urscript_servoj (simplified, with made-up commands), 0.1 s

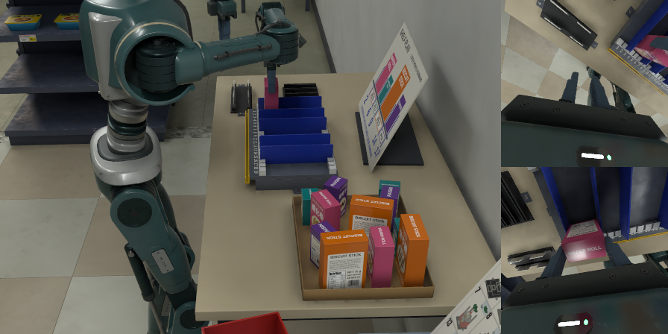R joints 87 -13 -95 68 -90 85 -84, 410 152 1013, -1 0 -100, -25 -97 0, 69. L joints 90 84 -78 131 97 -98 54, 316 330 1102, 0 0 -100, 12 -99 0, 24. Torso joints 485. Base. Camera -88 -1566 1797, 21 83 -51, 97 -26 -3
right: servoj([1.5269, -0.2239, -1.6502, 1.1943, -1.5727, 1.4895, -1.4717])
right: rq_move(95)
left: servoj([1.5629, 1.4700, -1.3668, 2.2897, 1.7009, -1.7190, 0.9447])
left: rq_move(199)
set_torso([0.485])
set_base([0.000, 0.000, 0.0000])

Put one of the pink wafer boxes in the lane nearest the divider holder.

right: servoj([1.5105, -0.2263, -1.6648, 1.1952, -1.5841, 1.4723, -1.4667])
right: rq_move(104)
set_base([0.000, 0.000, -0.0001])
